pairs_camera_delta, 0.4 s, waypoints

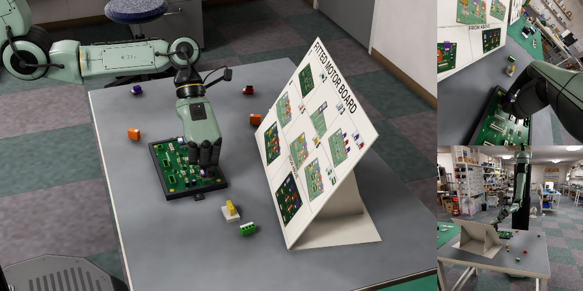R -25 50 1288, 0 84 55, 25 53 -81, 3, tips 19 39 149, 21 69 150, 8 54 76, -14 52 68. Base. Camera 819, -4 -82 -57

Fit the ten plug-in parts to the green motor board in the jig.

position x=-1 y=+6 z=+5 rotation rx=+0.1 ry=-0.2 rz=+0.2 grip=-3 thumb thumb_x=+2 thumb_y=+9 thumb_z=-2 index index_x=+1 index_y=-9 index_z=-3 middle middle_x=+0 middle_y=+0 middle_z=+0 ring ring_x=+0 ring_y=+0 ring_z=+0
